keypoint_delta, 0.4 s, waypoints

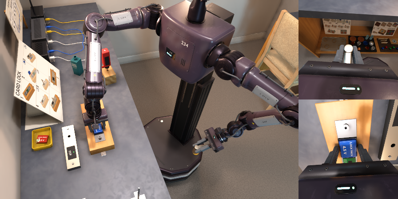R -207 1007 645, 0 100 0, -95 0 -32, 54. L 295 1037 562, -79 57 -21, -25 0 97, 23. Base. Camera 1066, 4 77 64, 100 -5 0

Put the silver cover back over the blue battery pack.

R477462502528499482491500469 L501500500505500478494499522 B500500500
